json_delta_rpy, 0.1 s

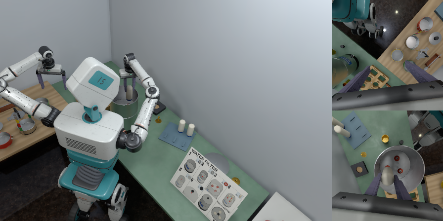R 540 -26 338, 0 0 -100, -57 82 0, 44. L 302 386 406, 0 0 -100, -32 95 0, 128. Base. Camera -756 -521 1586, 69 11 -72, 28 -95 11

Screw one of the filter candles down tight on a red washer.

{"right": {"position": {"x": 0.0, "y": -0.3, "z": -9.8}, "grip": 0.28}}
